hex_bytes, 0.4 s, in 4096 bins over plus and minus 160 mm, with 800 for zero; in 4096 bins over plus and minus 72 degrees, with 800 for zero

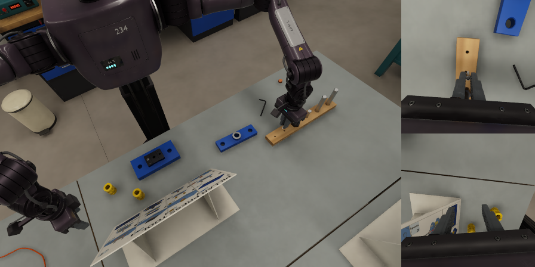R -432 688 143, 0 100 0, -68 0 74, 52. L 270 779 511, 0 100 0, -51 0 86, 9. Base. Camera 856, -7 85 53, 100 9 0

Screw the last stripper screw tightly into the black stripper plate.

8018047FF800800800875C129706D28017F47BCFFF800800800
